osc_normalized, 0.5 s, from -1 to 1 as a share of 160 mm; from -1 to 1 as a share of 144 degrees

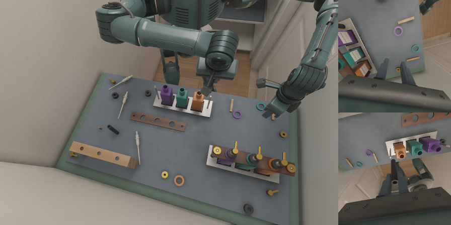R 437 -17 279, -25 9 -96, -37 -93 0, 16. L 560 180 180, 0 1 -100, -60 80 0, 32. Base. Camera 756 -176 783, -40 -2 -91, 16 98 -9

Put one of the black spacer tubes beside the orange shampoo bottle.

[-0.004, 0.047, -0.115, 0.000, 0.000, 0.000, 0.79, 0.000, 0.000, 0.000, 0.000, 0.000, 0.000, 0.42, 0.000, 0.000, 0.000]
